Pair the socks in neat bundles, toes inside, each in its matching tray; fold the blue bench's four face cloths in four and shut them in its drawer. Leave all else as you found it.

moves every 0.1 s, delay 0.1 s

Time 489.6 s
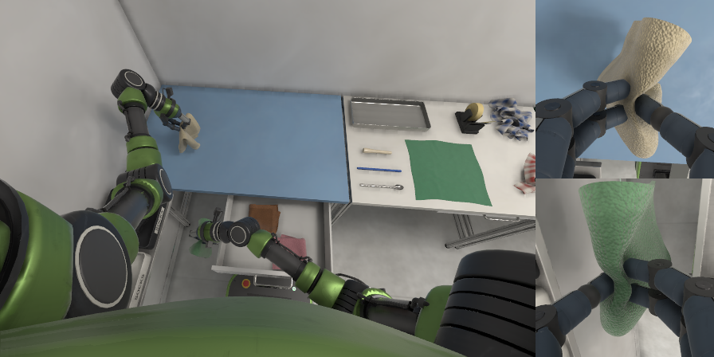C563 R441706299455589506589545492004t500486645i512507645m488507645e551651244 L412676401502598517600500491001t500515644i512496646m488497645e423627311 E506563

hold
hold
hold
hold
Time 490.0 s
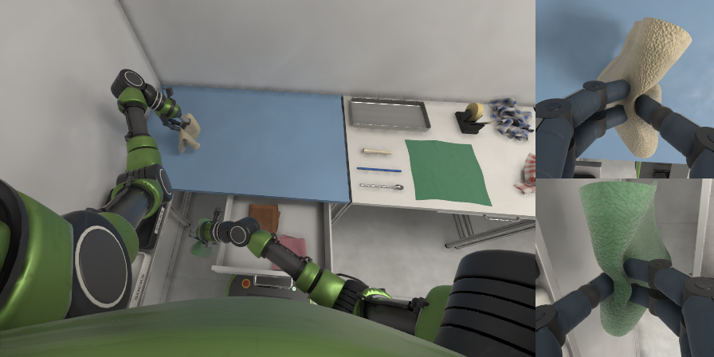C563 R441706299455589506589545492004t500486645i512507645m488507645e551651244 L412676401502598517600500491001t500515644i512496646m488497645e423627311 E506563

hold
R512509498500500502500
R524518497500500503500
R535526496499500504500
R540527495499500505500
R543528495500500506500
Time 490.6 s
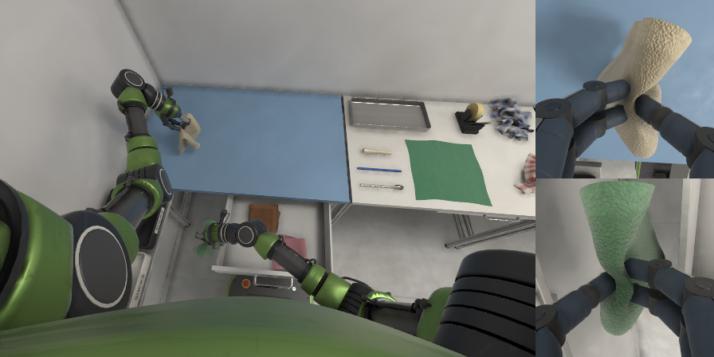C563 R446711298453588505588547492004t500486645i512507645m488507645e555651242 L413676401502598517600500491001t500515644i512496646m488497645e424627311 E506563

R544527495501500507500
R546527495501500508500
R547527495501500508500
R547528495501501507500
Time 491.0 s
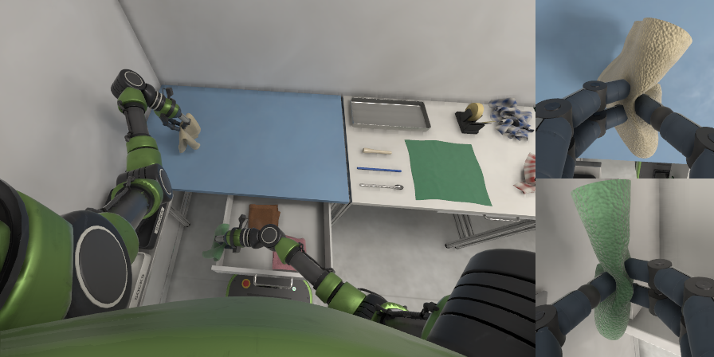C563 R460720297447585505584553492004t500486645i512507645m488507644e561650235 L412676401502598517600500491001t500515644i512496646m488497645e423627311 E506563

R546529495501501506500
R544530495501500505500
R541529495501500505500
R537527495
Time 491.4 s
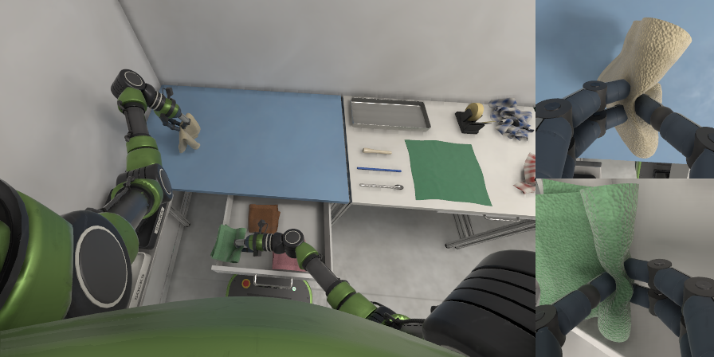C563 R475729296441580506580559492004t500486645i512507644m488507644e562650229 L412676401502598517600500491001t500515644i512496646m488497645e423627312 E506563

R533524496500500501500
R529521496500500499500
R526518497500500498500
R522514497500500497500
